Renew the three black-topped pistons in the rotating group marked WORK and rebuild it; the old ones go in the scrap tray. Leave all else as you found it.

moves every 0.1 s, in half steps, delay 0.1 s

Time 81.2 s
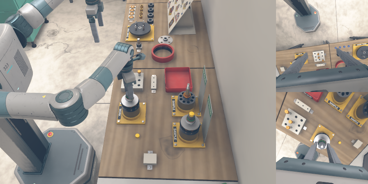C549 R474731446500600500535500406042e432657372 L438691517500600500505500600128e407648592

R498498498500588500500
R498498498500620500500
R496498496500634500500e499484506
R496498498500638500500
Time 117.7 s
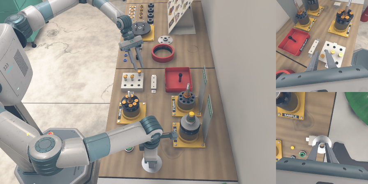C549 R499750365500600500495500400029e418670337 L486749508526582449411500454030e406674598

L500526500
L500534500
L498532500e511508491
Le507506493
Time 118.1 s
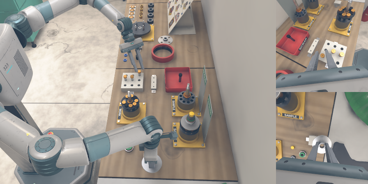C549 R499750365500600500495500400029e418670337 L487753508526582449411500454030e407676598

L498506500
hold
hold
hold
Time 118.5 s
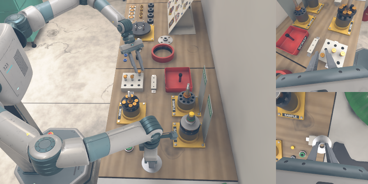C549 R499750365500600500495500400029e418670337 L487755508526582449411500454030e407677597

L498498500500500500470
hold
hold
L496498498
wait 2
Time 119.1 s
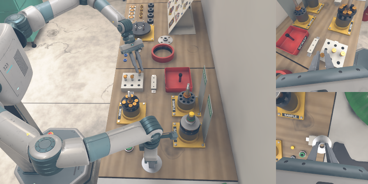C549 R499750365500600500495500400029e418670337 L487755508526582449411500454019e407677597

hold
L498486500
L498472500
L498452500
L498436498
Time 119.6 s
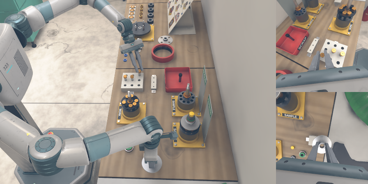C549 R499750365500600500495500400029e418670337 L487753508526582449411500454019e407676598

L496424498
L496414496500502500500
L493398489500510500500e505458493
L489382473500522500500
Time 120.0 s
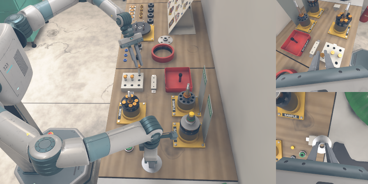C549 R499750365500600500495500400029e418670337 L487742508526582449411500454019e406672599

L482378448500532500500
L474384426500540500500
L466400405500546500500
L463412395500548500500
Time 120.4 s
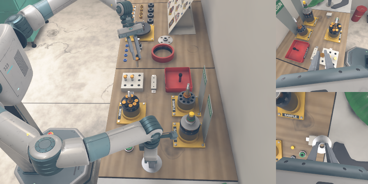C549 R499750365500600500495500400029e418670337 L484723501518582446405500468019e409664595

L459426384500550500500e566472424
L459436380498552500500e569472414
L456446374498552500500e570476406
L456456372498550500500
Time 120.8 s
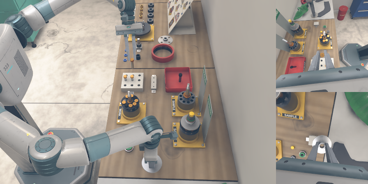C549 R499750365500600500495500400029e418670337 L478710483502582443400500497019e418659584

L454466368500548498500
L454480370500544498500
L457504378500540498500
L460530394500534500500
